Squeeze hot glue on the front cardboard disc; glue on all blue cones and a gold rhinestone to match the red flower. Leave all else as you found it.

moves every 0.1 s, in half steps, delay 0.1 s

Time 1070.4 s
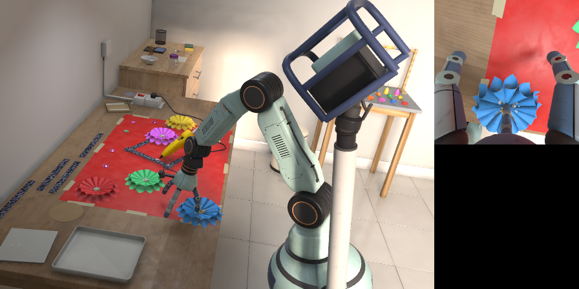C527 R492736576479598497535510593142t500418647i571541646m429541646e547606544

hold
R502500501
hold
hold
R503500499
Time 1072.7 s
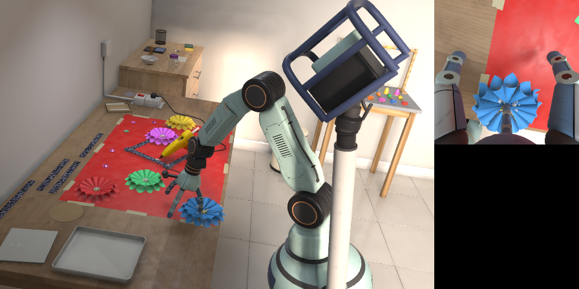C527 R495736576479598497535510593142t500418647i571541646m429541646e548605543

R498490499
R502480501
R529472503
R559470508
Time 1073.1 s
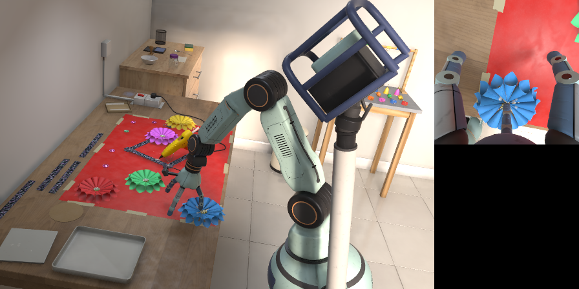C527 R498732576479598497535510593142t500418647i571541646m429541646e551602542

R577480511
R580490510
R557496508
R531500504
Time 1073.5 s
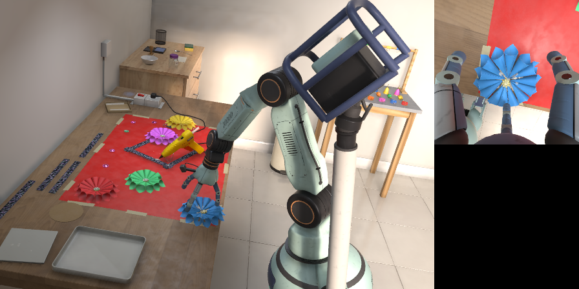C527 R513729578479598497535511593142t500418647i571541646m429541646e559598540

hold
R502500501
R500500500
hold
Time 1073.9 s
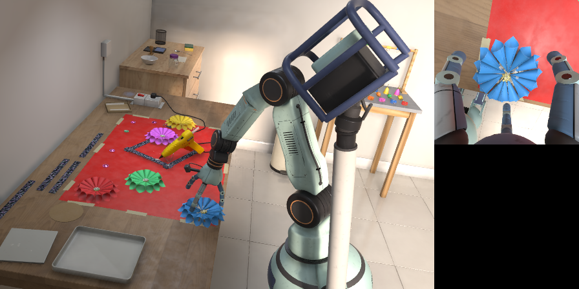C527 R514729578479598497535510593142t500418647i571541646m429541646e560597540

hold
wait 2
R502502501499516493500t500512500i489494500m511493500
R506504502496534488500
R508504501495556481500t500511500i490494500m511494500
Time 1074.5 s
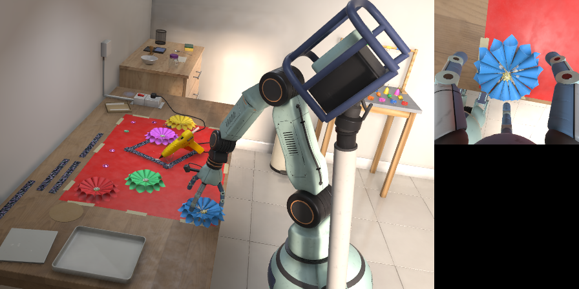C527 R515730578483599498546510588129t500427647i563536647m437536647e559598540

R510506502495572474500t500507500i490494500m510494500
R508506501498564478500t500506500i490494500m511494500
R506504502500548485500t500505499i490494500m511494500
R504502500501528492500t500506499i490494500m511494500
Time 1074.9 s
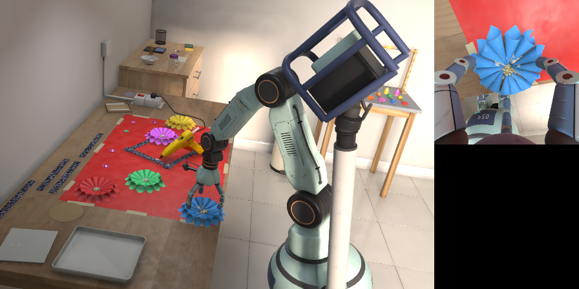C527 R517731579499600500581501559106t500435647i551530647m449529646e556599540

Rt500507500i490494500m511494500
Rt500508500i490494500m511494500
Rt500509500i490494500m510494500
Rt500509500i490494500m510494500
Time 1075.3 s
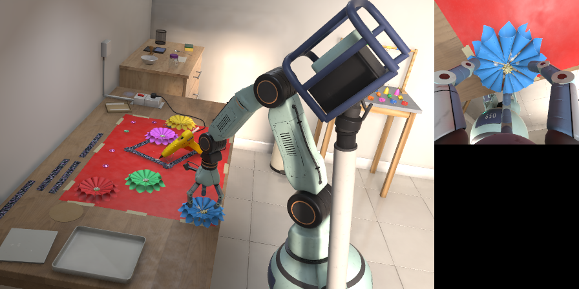C527 R518731579500600500584500555082t500444647i540523647m461523647e556599540

Rt500509500i491495500m504497500
Rt500509500i495498500m504497500
Rt500512500i496498500m503498500
Rt500512500
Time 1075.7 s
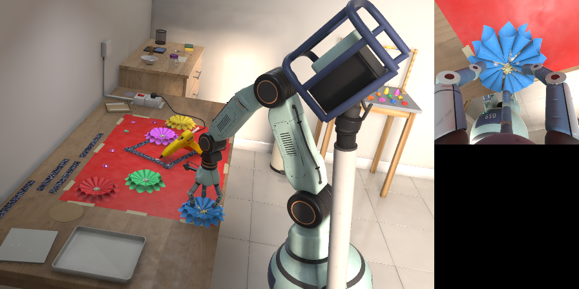C527 R518731579500600500583500555064t500455647i533519647m467519647e556599540

Rt500502500i494497499m505498499
Rt500502500i499499500m501500500
Rt500503499i497498499m503498499
Rt500503500i502501500m499500500
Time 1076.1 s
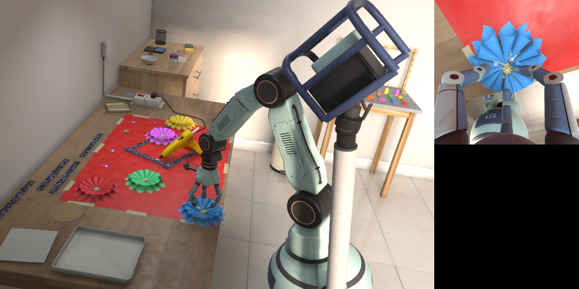C527 R518731579500600500583500555056t500461647i529517646m470518646e556599540

Ri499499500m502499500
Rt500501501i502501501m499501501
Rt500501500i502501500
hold
R500504500
R500512500
R500522500
